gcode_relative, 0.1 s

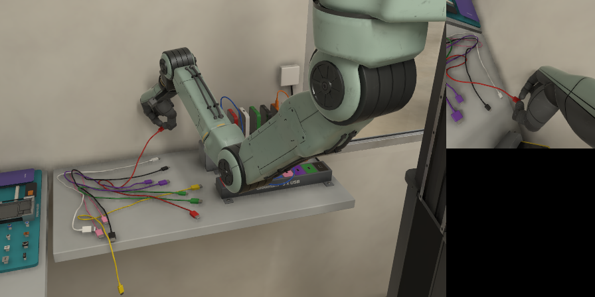R 424 -653 980, -20 -20 -96, 70 -71 0, 0, tips 24 42 129, 25 67 130, 8 54 76, -14 52 67. Camera 285 672 1612, -2 -88 -47, -100 2 -1

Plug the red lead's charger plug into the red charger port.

G91 G1 X-2.2 Y0.0 Z8.1 A0.0 B0.0 C0.0 S0.4
